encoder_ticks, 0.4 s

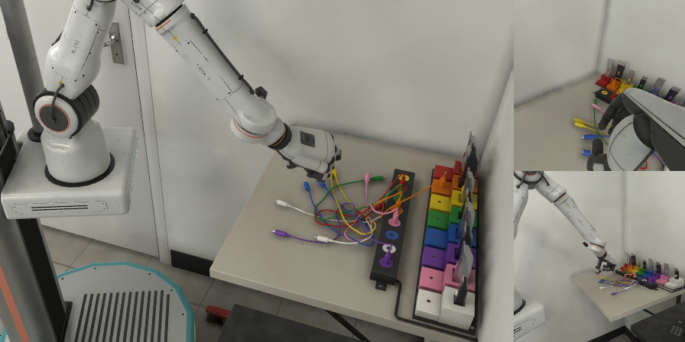R joints 17 19 122 -79 -31 102, 646 -20 84, 11 41 -91, 99 -11 7, 9, tips 24 45 155, 25 88 156, 9 62 105, -14 57 94, -30 55 85. Torso joints 525. Base. Camera 392 -1119 919, 8 79 -61, 100 -9 2
2242,2265,3433,1144,1694,3203,9,24,45,155,25,88,156,9,62,105,-14,57,94,-30,55,85,525,0,0,2048

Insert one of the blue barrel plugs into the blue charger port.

2241,2301,3438,1226,1685,3121,9,24,45,155,24,88,157,9,62,105,-14,57,94,-29,55,84,525,0,0,2048
